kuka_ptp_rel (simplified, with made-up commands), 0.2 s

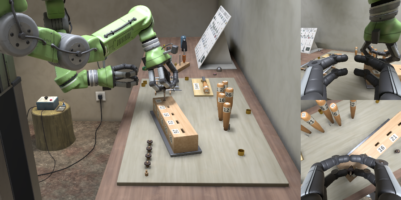R joints -53 2 50 53 115 122 -58, 453 132 115, 37 -17 -91, -43 -91 0, 0, tips 18 -9 130, 18 5 130, -18 14 130, -18 -15 130. L joints -68 -55 13 107 57 100 -6, 340 222 142, 97 25 -1, 25 -97 0, 13, tips 18 15 130, 18 -14 131, -18 -14 131, -18 15 131. Torso joints 802. Base. Camera 472 -992 535, -7 92 -38, 100 6 -3

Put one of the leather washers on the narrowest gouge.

R: GRIP(0.5)
R: SET_thumb({thumb_x 0.0, thumb_y -0.9, thumb_z 0.8})
R: SET_index({index_x 0.0, index_y 2.5, index_z 0.9})
R: SET_middle({middle_x 0.0, middle_y 1.5, middle_z 0.4})
L: PTP_REL {A1 -0.03, A2 -0.01, A3 -0.05, A4 -0.06, A5 -0.02, A6 0.05, A7 0.11}
L: GRIP(13.4)
